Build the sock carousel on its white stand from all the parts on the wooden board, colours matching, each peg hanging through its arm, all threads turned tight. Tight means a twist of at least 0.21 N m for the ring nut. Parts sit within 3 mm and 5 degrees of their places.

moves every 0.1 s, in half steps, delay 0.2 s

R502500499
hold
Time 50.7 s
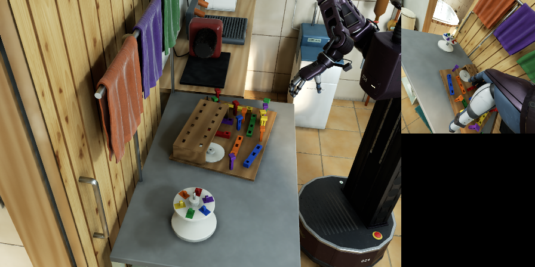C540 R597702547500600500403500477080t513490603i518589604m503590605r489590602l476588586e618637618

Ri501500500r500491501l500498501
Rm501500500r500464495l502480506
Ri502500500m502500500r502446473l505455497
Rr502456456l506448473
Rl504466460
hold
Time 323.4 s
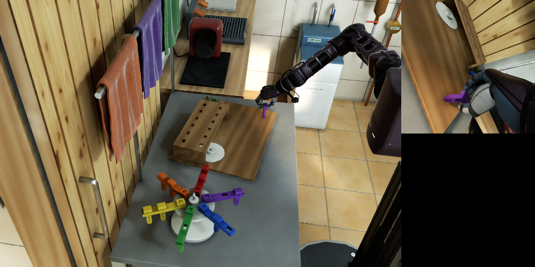C540 R572753597499594534400500498022t513521604i520557605m506556605r492534556l482533550e650676602

Rt500501500i500496500m500495500
Rt500499500i500495500m500501500
Rt500504499i500499499m500499499
R500486496t501511498i499498499m499496498r500500498l500500498
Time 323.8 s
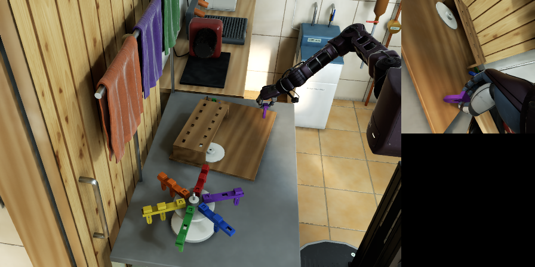C540 R572753597499594534400500498017t513522604i520553605m506552606r492534556l482533550e650676602

R498460494503498501500t502517495i499496498m499493497
R492442472503490501500t502515496i499494498m499493497r500500497
R480444435502474499500i499493498m500492497l501500498
R467458400500462500500t501513496i499492498r500500498e467492500
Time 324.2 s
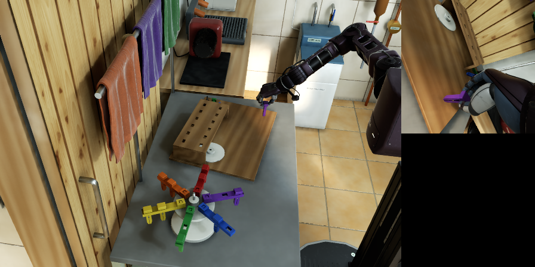C540 R572749596499594535400500497015t513524604i520553605m505552605r492534554l482533549e651675602

R460470381500454500500r500500498l501500498e448492497
R457476376500452500500r500500498l500500498
R457480373502450499500
R457480373502452499500t501514496i499493498r499500498l500500498
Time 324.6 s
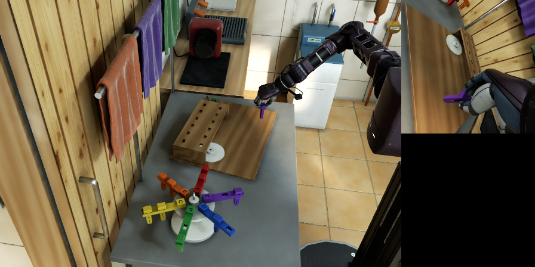C540 R564740574489594533405500468015t513524604i520552605m506552605r492534551l483533546e643673602

R458480375501452502500
R457480373500452500500r500500498l500500498e411490471
R457480373500450500500e409484465
R457478373500450500500e406480456
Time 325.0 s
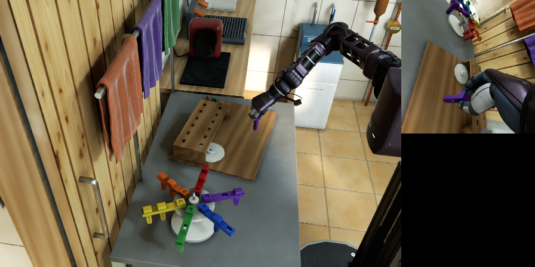C540 R556737553480593530418501442015t513524604i520552605m506552605r492534550l482533545e630673599

R460478376498452501500r500501499l500501499e410480451
R460478376499452503500
R458480378501452502500
R457480376500452500500
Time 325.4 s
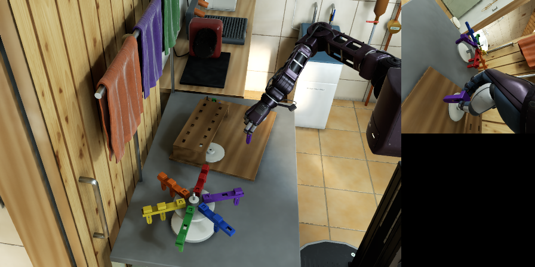C540 R547733529471593522442501419015t513524604i520552605m506552605r492534548l482534543e612670591

R458480378500452500500t500514496r499501499l500501500e417462410
R460478376498452501500
R458478375499450503500
R458480378499452503500
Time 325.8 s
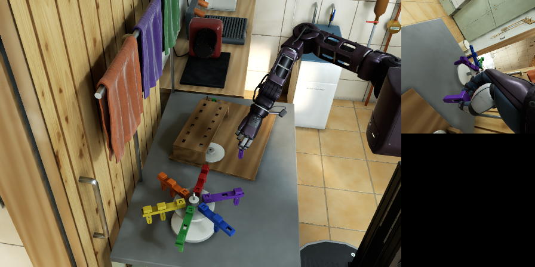C540 R538729504465593511471501404015t513524604i520552605m506552605r492535548l482535543e594664576

R457478376499452503500
R460480381500452500500
R463480389500454500500
R471492409498464501500
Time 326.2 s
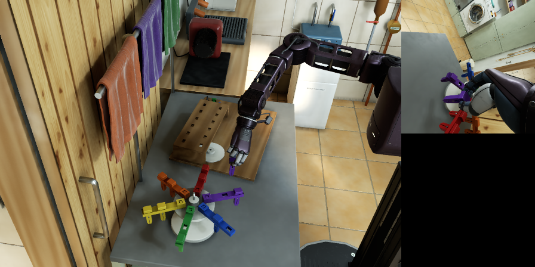C540 R529725480463593500503501400015t512524604i520552605m506552605r491536547l482535543e582665557

R482510438499476503500
R491520468499486503500
R497512488
hold
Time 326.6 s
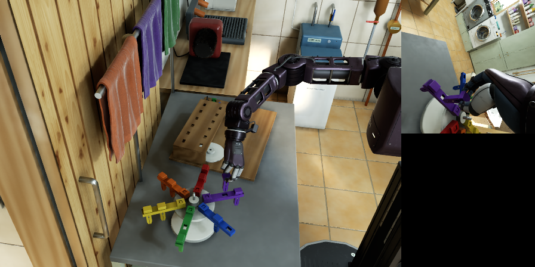C540 R524725464464593491526501403015t512524604i520552605m506552605r491536547l482535543e577674538

R500500500
hold
Rt502514496
hold
hold
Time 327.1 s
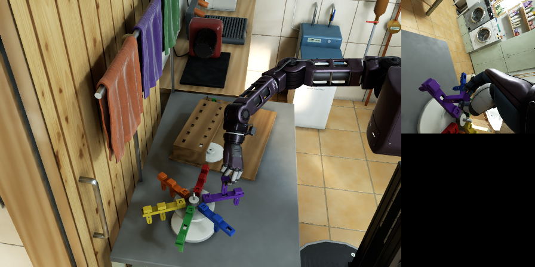C540 R523726463464593490527500404015t512524604i520552605m506552605r491536547l482535543e576676536

R503498501
R504498500
hold
hold
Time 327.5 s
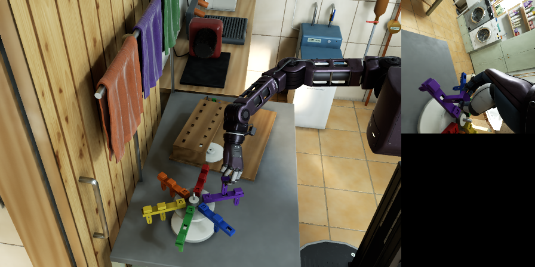C540 R523726463464593490527500404015t513524604i520552605m506552605r491536547l482535543e576676536

hold
R502500499
R506502498498498501500
R506504498
R505506497
R502508496
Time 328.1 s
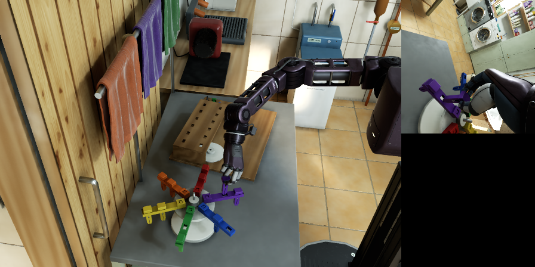C540 R524727463463592489528500404015t513524604i520552605m506552605r491536547l482535543e577676537

R502510496
R502510499
R502508499
R502508499
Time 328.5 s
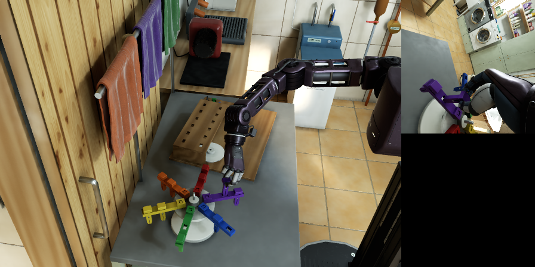C540 R524728463463592489528500404015t513524604i520552605m506552605r491536547l482535543e577677536

R502508499
R502508499
hold
hold
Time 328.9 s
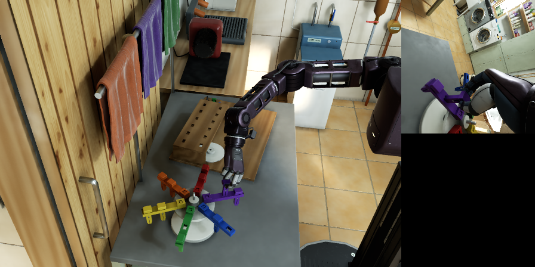C540 R524730463463592489528500404015t513524604i520552605m506552605r491536547l482535543e577678536

hold
R502514499
R501532497
R501544497
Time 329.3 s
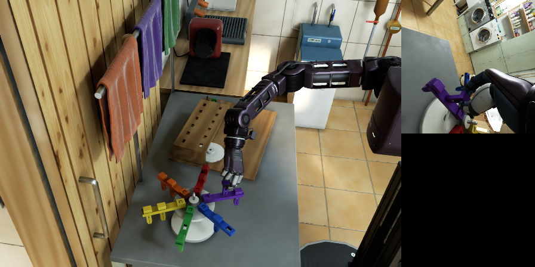C540 R524731463463592489528500404015t513524604i520552605m506552605r491536547l482535543e577679536

R499542498
R501536497
R501528497
R501518497
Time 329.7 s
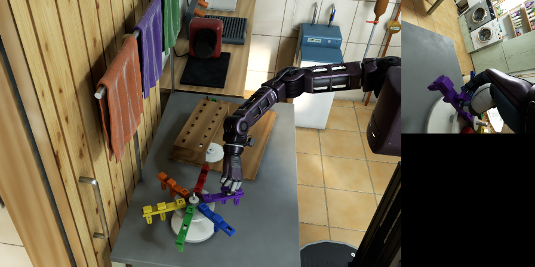C540 R523740463464592489528500404015t513524604i520552605m506552605r491536547l482535543e578685534

R502510499t501511497i499495498m499494498
R502504499t500504499i500498499m500498499
Rt500499500i500501500m500501500
R502500499t500497500i500503500m500503500
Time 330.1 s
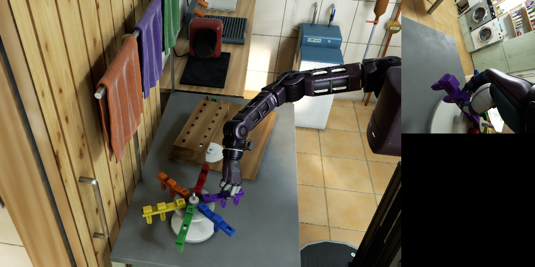C540 R523742463463592489528500404015t513524604i520552605m505552605r491536547l482535543e578687533

Rt500495500i500505500m500505500
Rt500493500i500508500m500509500r500500501l501498502
Rt500497500m500507500r500498505l501498503
Rm500504500r500500504l500499504
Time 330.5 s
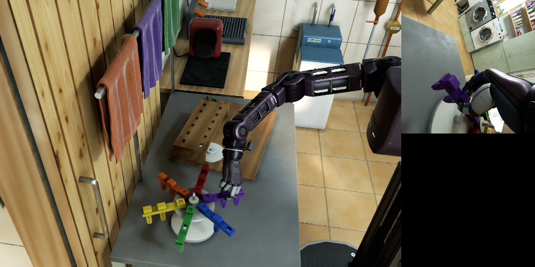C540 R523743463463592489528500404026t512519604i520557605m506557605r491536547l482535543e578687533

Ri500501500r500499503l500499503
Rr500500502
Rl500500501
Rr500500502l500500501
Rl501500501
Rr500500502l501500501
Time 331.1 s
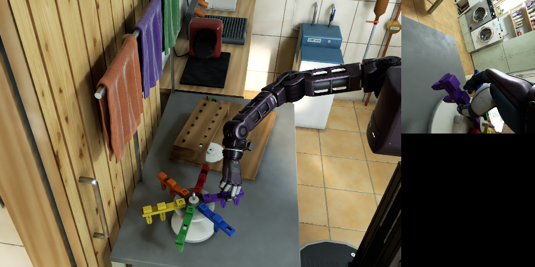C540 R523743463463592489528500404031t513518604i520561605m506561605r491534553l482533548e578687533

R502486499l501500501
R502464499l500500501e496474509
R502446499l500500501e493462511
R502442499r500499501l500500501e496462512
R503458498e498476508
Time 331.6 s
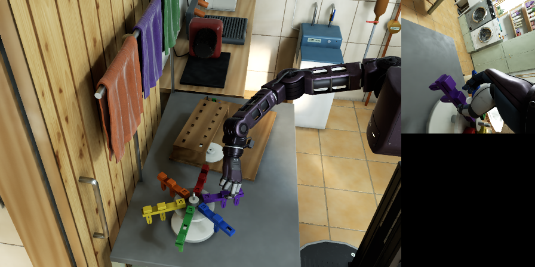C540 R523738463463592489528500404031t513518604i520561605m506561605r491534555l482533549e578685534

R502476499e497486502
R502494499
hold
hold
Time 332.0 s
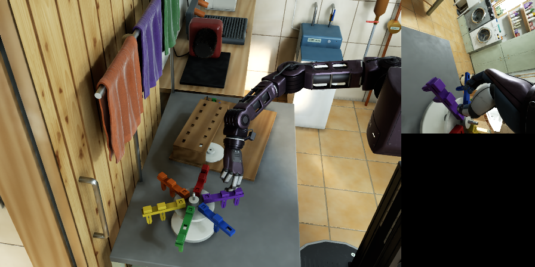C540 R523731463463592489528500404031t513518604i520561605m506561605r491533556l482533550e577679535

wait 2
Rt503501500i500503500
Rt520511499i502519500m500512503r500499505l500500501
Rt538528490i505538493m500535501r499508529l500501514
Rt541544476i507549481m500553491r494543545l492520535
Rt526546470i506540477m499553478r490585522l480556530
